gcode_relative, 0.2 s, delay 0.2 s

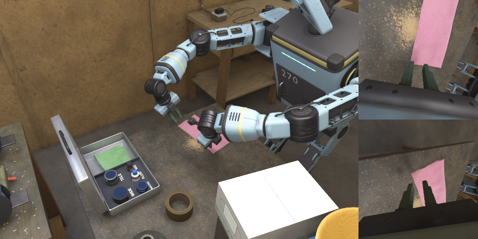R 550 -263 61, -42 13 -90, -90 -16 40, 22. L 502 -45 61, -34 -27 -90, -91 -16 39, 22. Base. Camera 1054 643 930, -38 -66 -65, -87 50 0

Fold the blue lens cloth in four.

T1 G91 G1 X-3.2 Y-0.1 Z24.0 A1.3 B-6.4 C0.0 S21.7
T2 G91 G1 X-3.2 Y-0.5 Z24.5 A1.0 B-6.3 C0.0 S21.7
